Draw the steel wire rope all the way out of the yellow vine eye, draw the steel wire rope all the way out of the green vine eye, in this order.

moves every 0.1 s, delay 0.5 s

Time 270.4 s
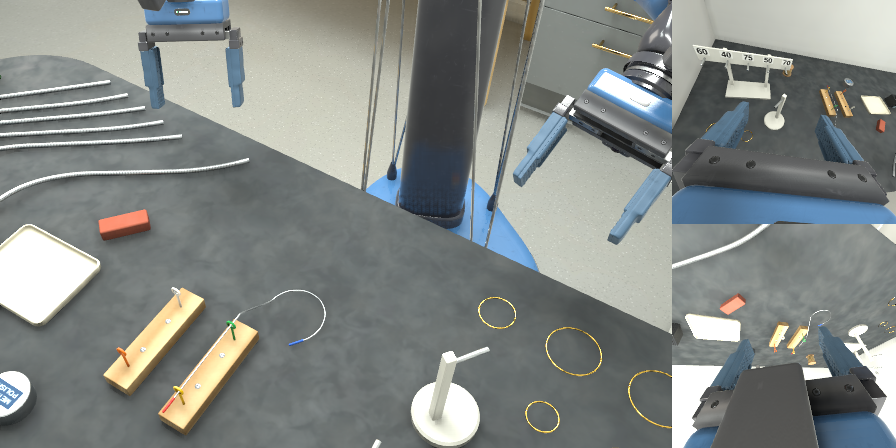C549 R452635415502590457600496498094e502600499 L552617353440551439426493567094e601600466

hold
R501500498500497501500
R502500494500493503500
R504500488500486508500
R507501481500478512500
R510503476500471515500
R511504473501468516493
R511505472501466517500
R511507472501466517489
R511508473501466517500
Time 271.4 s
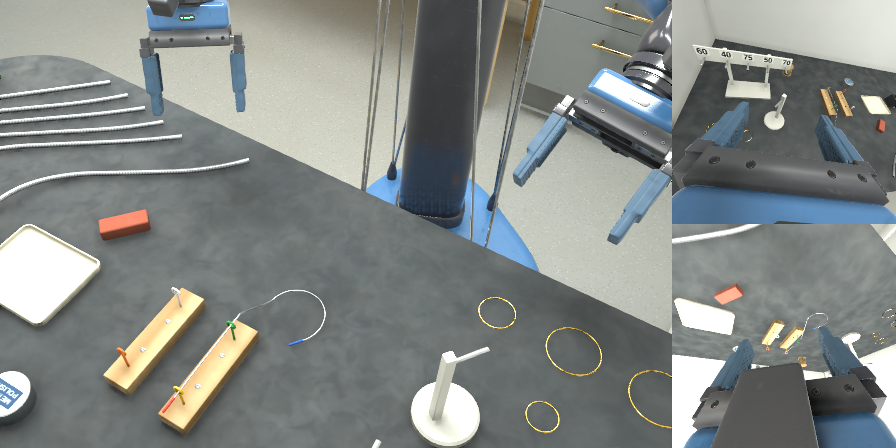C549 R454636410502590457598507519094e500601497 L552617353440551438426493567094e601600466

R511509474501465516486
R511510474501465516500
R510511474501465516488
R510512475502466516500
R510514475502466516494
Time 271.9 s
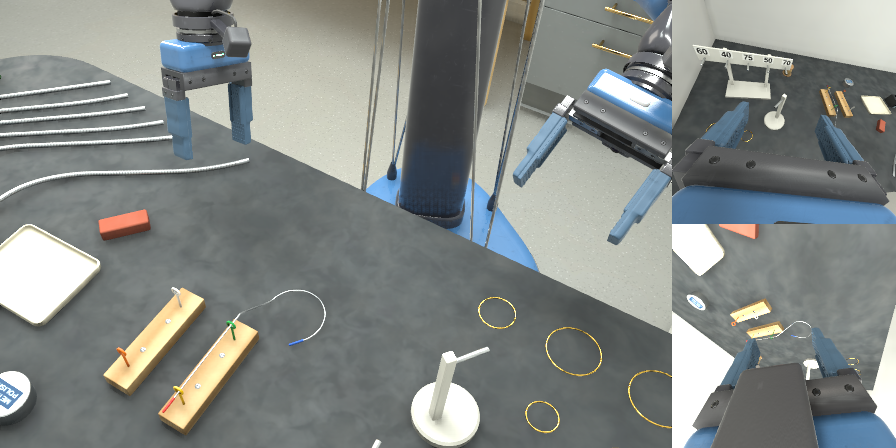C549 R460639395499591460560533573076e495601489 L552617352440551438426493567094e601600466

R509515475502465516500
R509516476502465516500
R508518478503465516500
R507520479503465516500
R505520481503467515500
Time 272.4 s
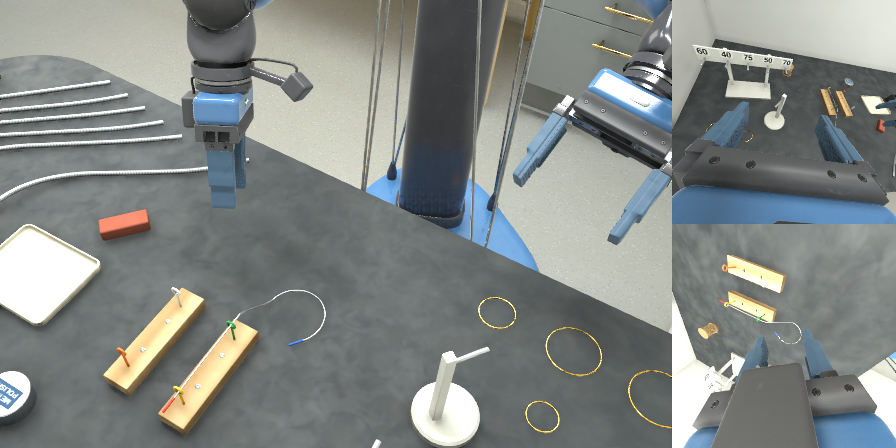C549 R466646380497592461492538592044e492600479 L552617352440551438426493567094e601600466

R503521485503469513500
R501517489502475510500
R500511494501484507500
R500505497500492504500
R500502500500497501500
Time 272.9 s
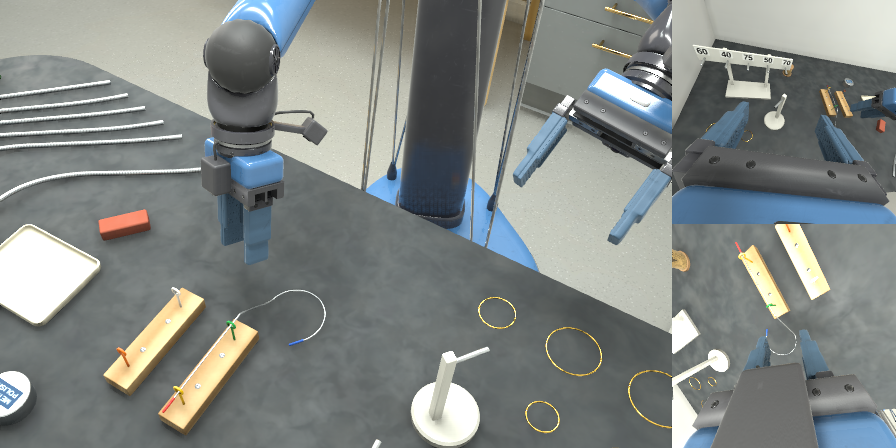C549 R470657368493593464427520566044e491597467 L552617352440551438426493567094e601600466

hold
hold
R500500500500500500497
R500504499
R500508497
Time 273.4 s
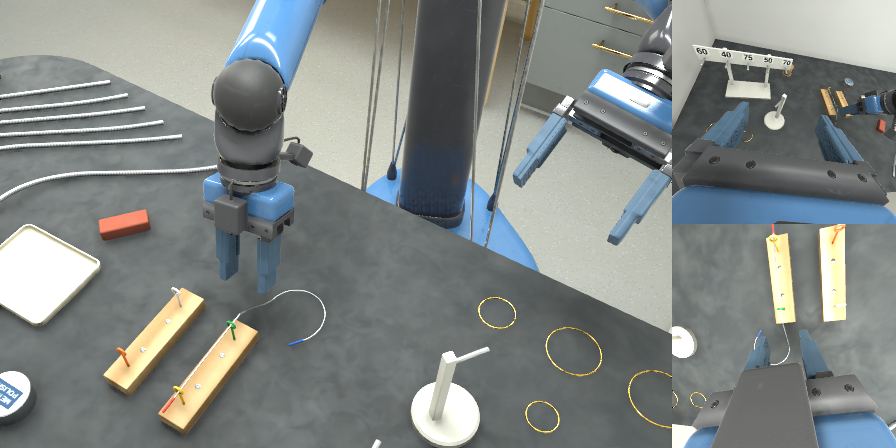C549 R470663364493593464410510543044e490596463 L552617352440551438426493567094e601600466

R499515495
R498521492500500500483
R498522492
R499520492500500500496
R499515495
R499509497
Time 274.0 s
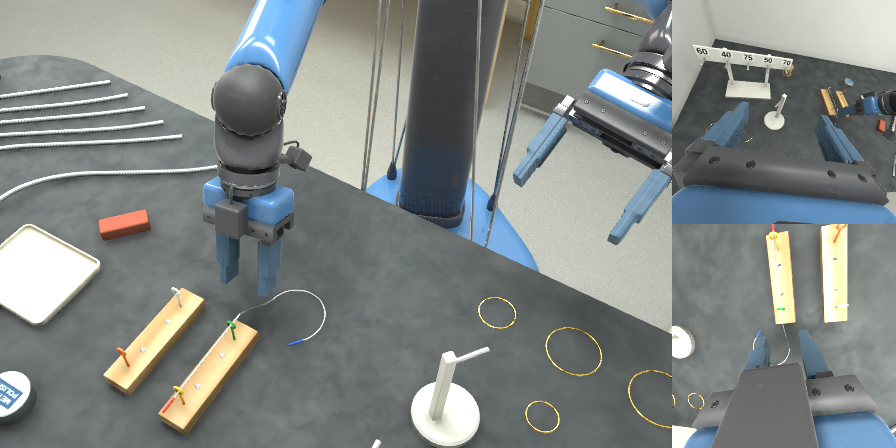C549 R470665364493593464410510543041e490595461 L552617352440551438426493567094e601600466

R500504498
hold
hold
R500500501500499500476
hold
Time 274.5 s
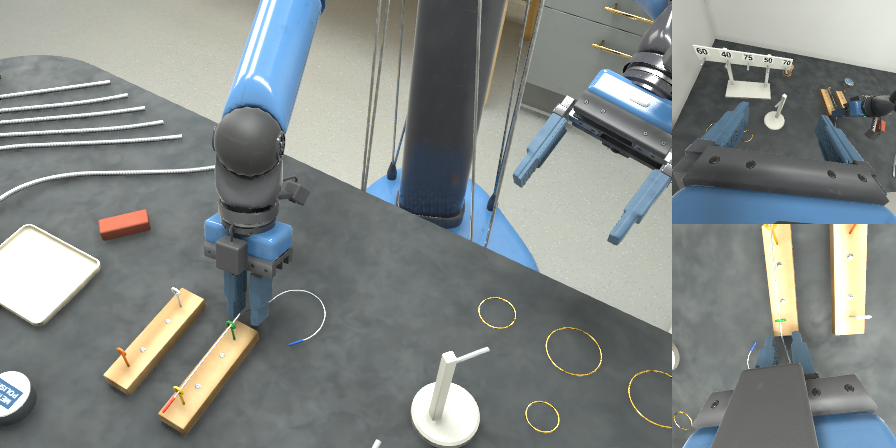C549 R469676360493593464410510543024e488592453 L552617352440551438426493567094e601600466

hold
R500499500
hold
hold
hold
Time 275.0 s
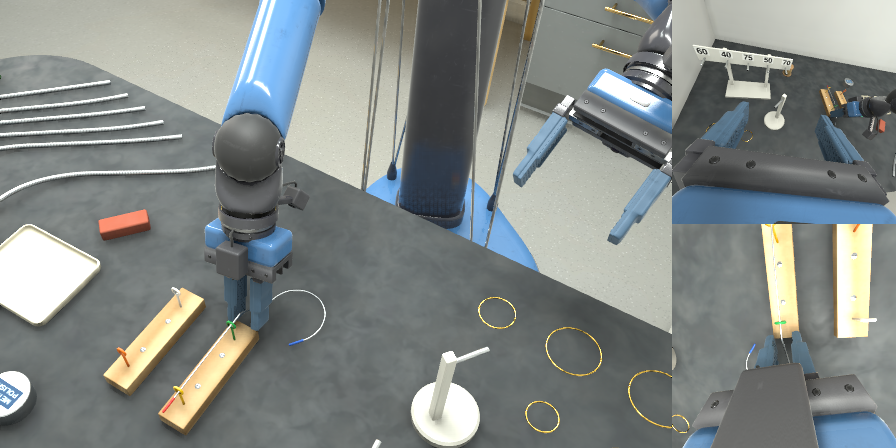C549 R469677359493593464410510542018e488592453 L552617352440551438426493567094e601600466

hold
R502500503
R504500507
R506500512
R509498515501500500500
R512497521501500499500
R514496525501500499500
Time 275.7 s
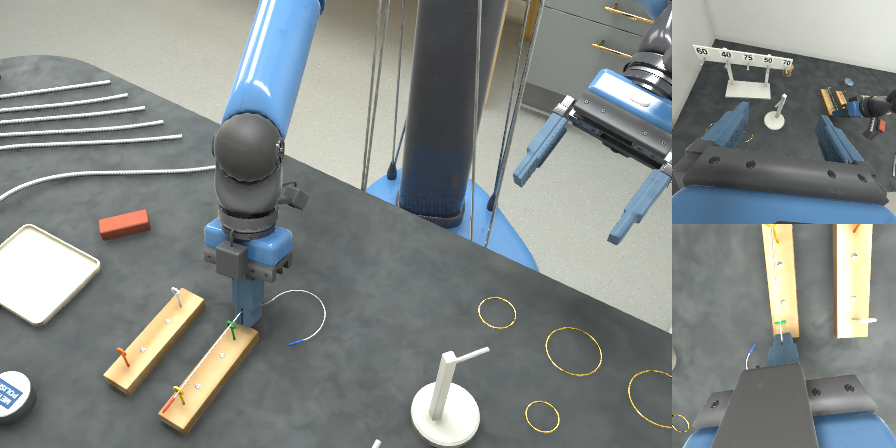C549 R470677360493593464410510542001e488592454 L552617352440551438426493567094e601600466

R515497528501499499500
R516497527501499499500
R514499523501500499500
R510500519501500499500
R508500515501499499500
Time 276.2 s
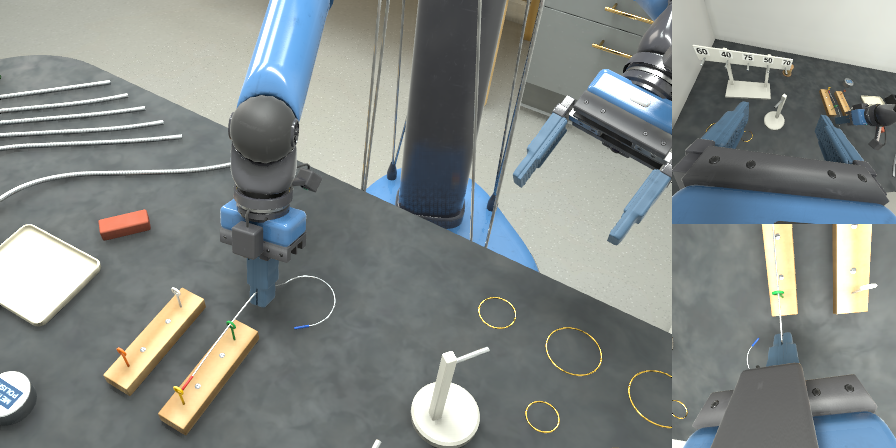C549 R475676370494594466410510543001e492597465 L552617352440551439426493567094e601600466

R508500513
R508500514
R509500516501500499500
R513504524
R517507532502499498500
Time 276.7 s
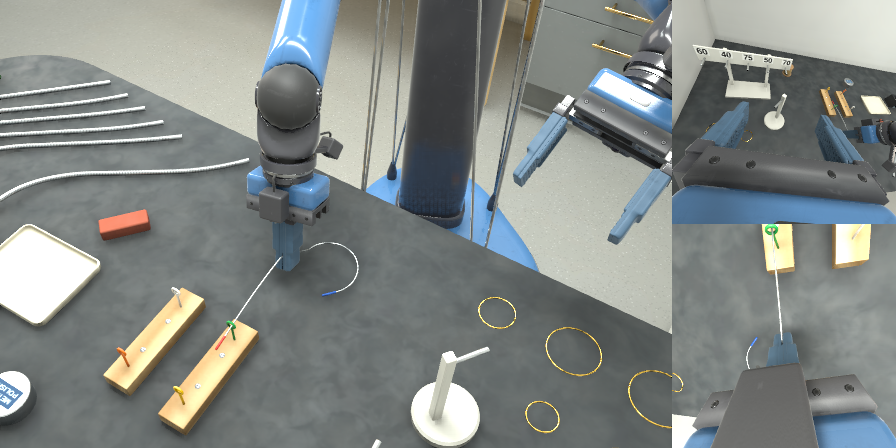C549 R482675382496594467410511542001e494600478 L552617353440551438426493567094e601600466

R520511538503499498500
R521515543
R520514542505499498500
R512503524
R504500507
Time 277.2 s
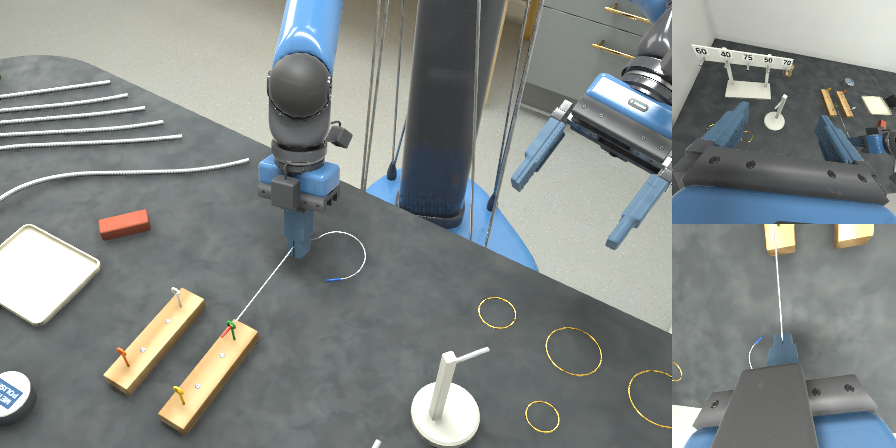C549 R485675386497594465410512541000e495601485 L551618351440551439426493567094e601600466

hold
R498503496502500499500
hold
hold
hold
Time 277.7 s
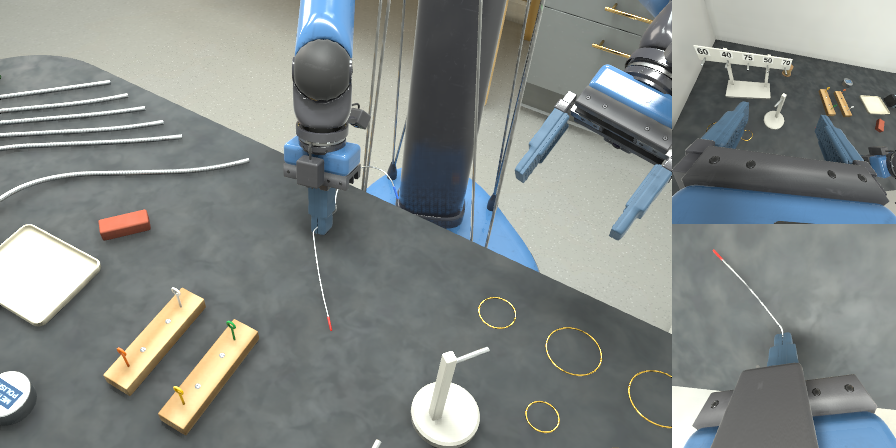C549 R493679400498595468409512541000e496601494 L553616354440550438426493567094e601600467

hold
R501499502
R501499501
R500499501
R500500501
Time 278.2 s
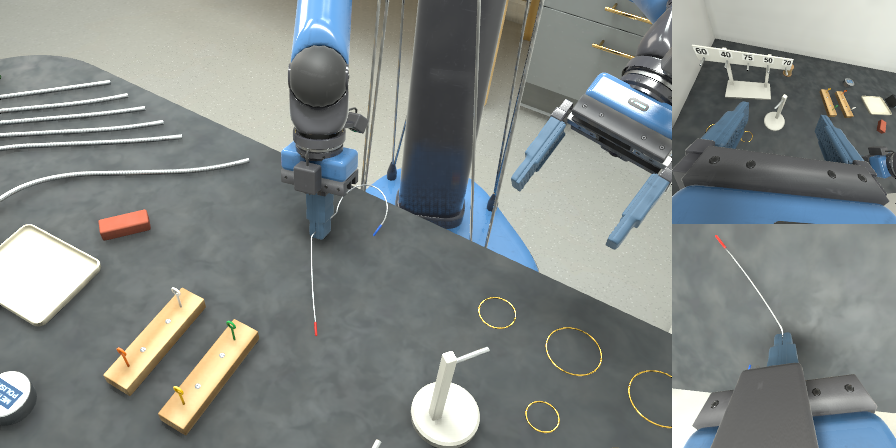C549 R492680399499595470410512541000e496601493 L552617352440551439426493567094e601600466

hold
hold
hold
R500500500500500501528
hold
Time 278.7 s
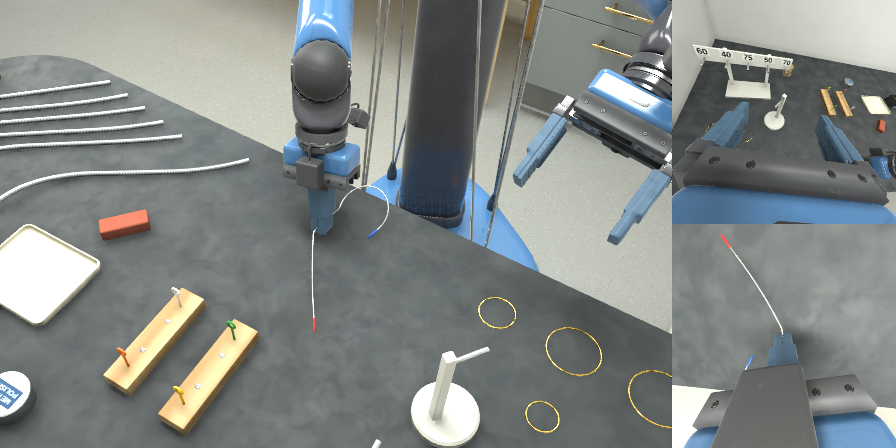C549 R492680400499595470410512541000e496601494 L552617352440551439426493567094e601600466

hold
hold
hold
hold
R500497501
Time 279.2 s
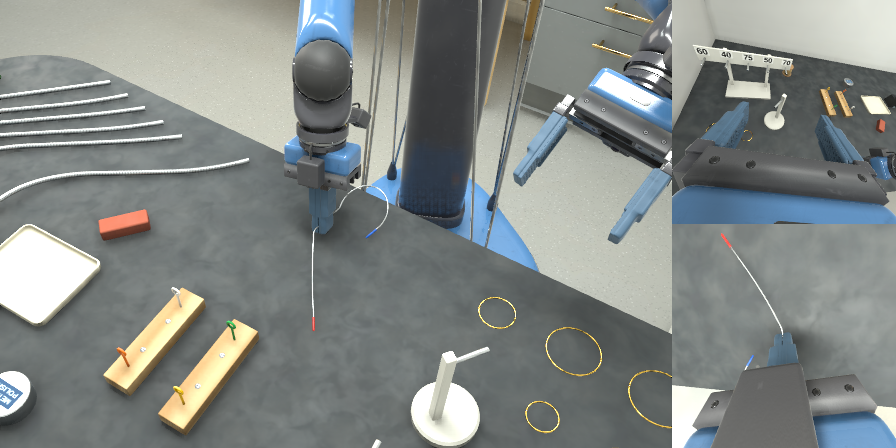C549 R492680400498595470409511541000e496601494 L552617353440551438426493567094e601600466

R500494502
R500488504500500500510
R501478505
R501470507500500500540
R500463508500500500540
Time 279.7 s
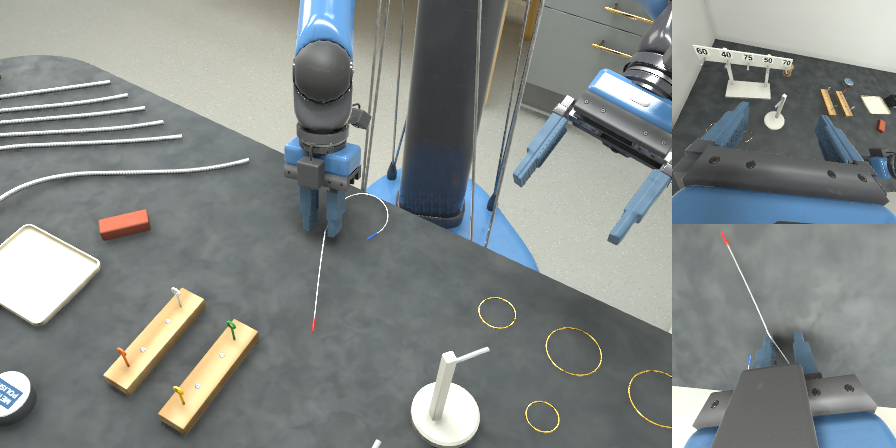C549 R492679400498595470409511541028e496601494 L552617353440551438426493567094e601600466

R500462507500500500540
R500466505500500500528
R500473503
R500482502
R500490501
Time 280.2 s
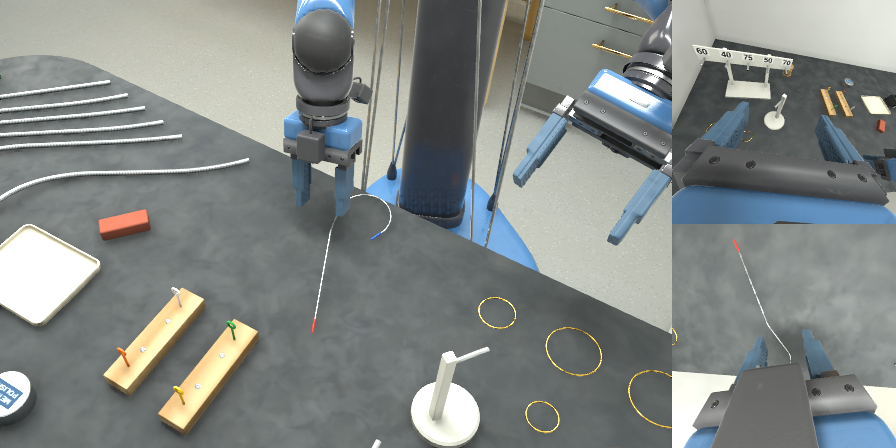C549 R492666403498595470409511541066e496600500 L552617352440551438426493567094e601600466

hold
hold
hold
hold
hold
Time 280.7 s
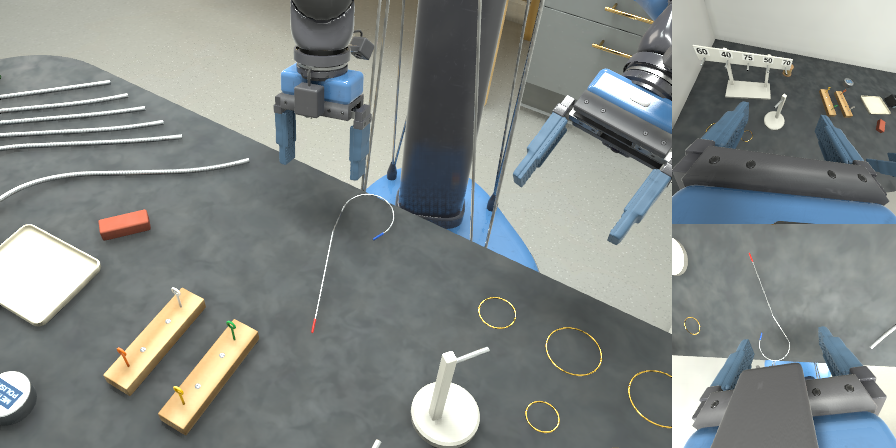C549 R492653405498595470409511541094e496600503 L552617352440551438426493567094e601600466

R500500498
R499501497
R499501498
hold
hold
R500500500
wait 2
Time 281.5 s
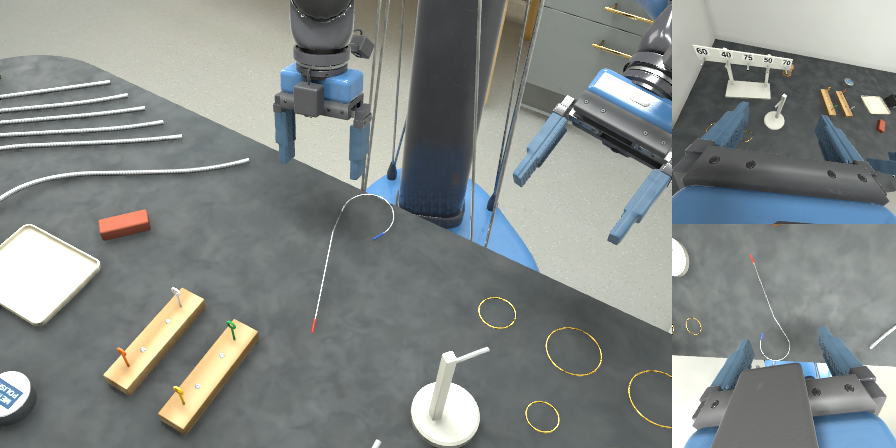C549 R492653404498595470409511541094e496600502 L552617352440551438426493567094e601600466

hold
hold
hold
hold
hold
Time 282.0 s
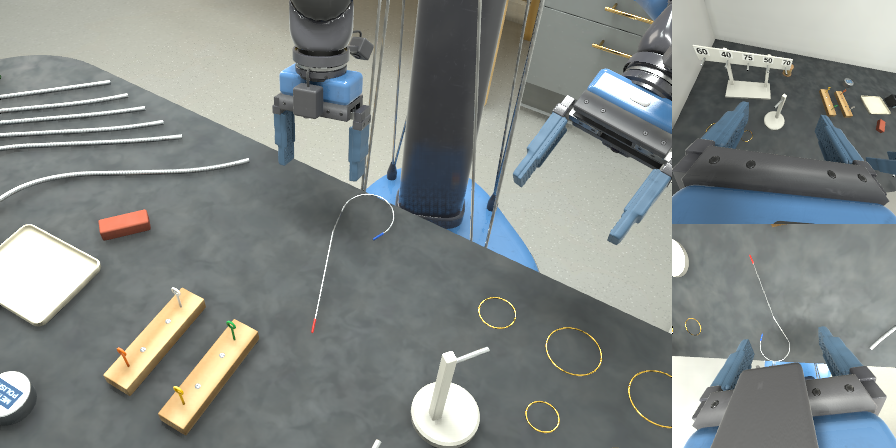C549 R492653404498595470409511541094e496600502 L552617352440551438426493567094e601600466

hold
hold
hold
hold
hold
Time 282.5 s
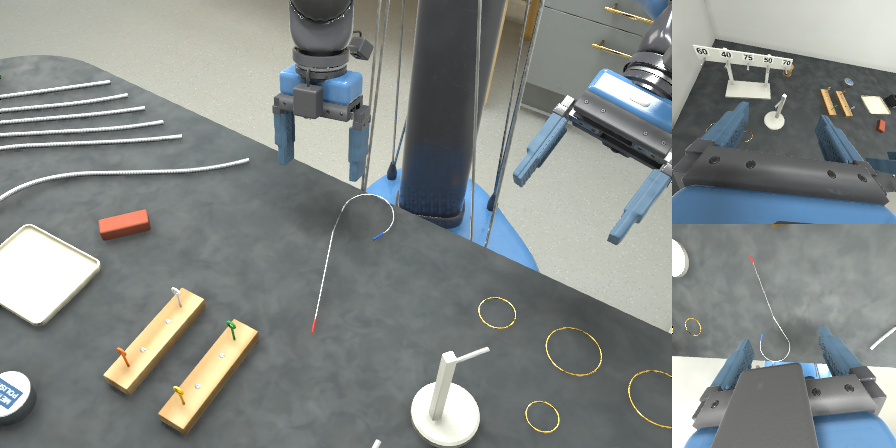C549 R492653404498595470409511541094e496600502 L552617352440551438426493567094e601600466

done
